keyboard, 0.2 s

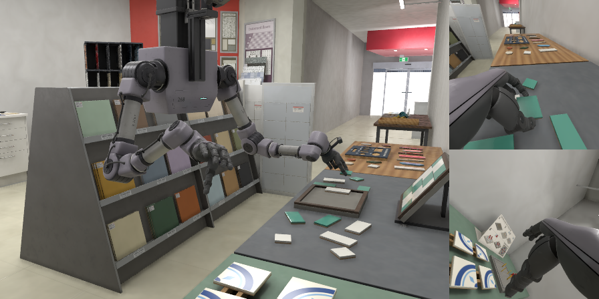R -21 242 916, 4 61 -79, 45 -72 -53, 96, tips 15 -12 123, 26 105 124, 5 106 125, -16 106 122, -40 102 103. L 558 398 1639, 55 82 -17, -31 0 -95, 28, tips 14 -15 124, 23 -73 125, 5 -44 64, -12 -41 57, -27 -39 52. Base. Camera 467, 0 18 98, 100 -1 0

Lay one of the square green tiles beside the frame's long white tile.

L> a5 s55 i1 e1 l1 x15 thumb 1 0 0 middle 0 -1 -1
